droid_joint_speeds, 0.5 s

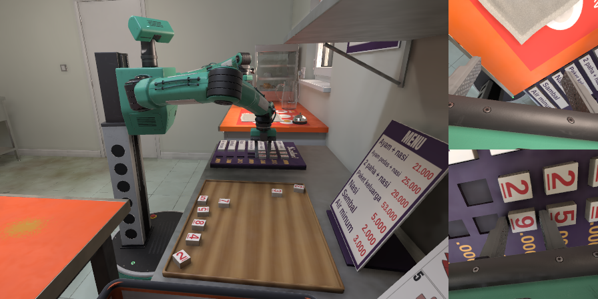R joints 99 39 -114 104 93 -71 -19, 570 -182 38, 0 0 -100, 99 -13 0, 43. L joints 102 52 -84 111 -77 102 -84, 520 242 254, 0 -1 -100, 56 -83 0, 110. Torso joints 566. Base. Camera 376 -1247 424, 2 95 -32, 100 -2 -2

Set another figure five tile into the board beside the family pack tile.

[0.03, 0.01, 0.02, 0.01, 0.02, -0.03, 0.00, 0.64, 0.00, 0.00, 0.00, 0.00, 0.00, 0.00, 0.00, 0.00, 0.000, 0.000, 0.000, 0.000]
